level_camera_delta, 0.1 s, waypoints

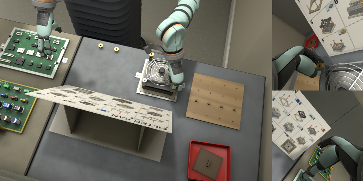R -262 689 459, 0 100 0, -25 0 -97, 81, tips 13 -10 103, 18 89 104, 3 90 105. L 128 835 379, 1 100 0, -34 0 94, 11, tips 12 -26 104, 22 -47 106, 6 -52 106. Base. Camera 933, 0 92 39, 100 0 0

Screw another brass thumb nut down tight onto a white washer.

R499500500500500500500 L500499500501610502489t501489497i497508497m499510496 B500500500
